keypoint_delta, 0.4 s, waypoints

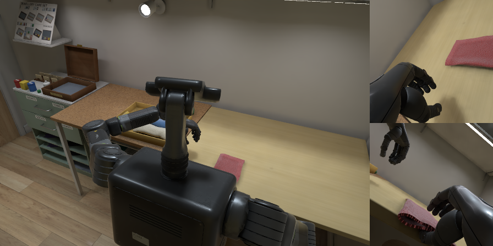R 140 828 795, 27 57 77, 22 -82 53, 39, tips 15 17 125, 21 71 125, 4 70 126, -12 73 122, -27 74 109. L 29 747 1010, 10 99 -2, -92 9 -39, 30, tips 15 -25 125, 21 -69 126, 4 -69 126, -12 -70 122, -27 -72 110. Base. Camera 1602, 0 54 84, 100 1 0

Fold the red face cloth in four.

R498505497502494503499506495t500499500i500492500m500491500r500492500l500492500 L500501500495500498503499501t500500500m500500500r500500500l500499500 B500500500
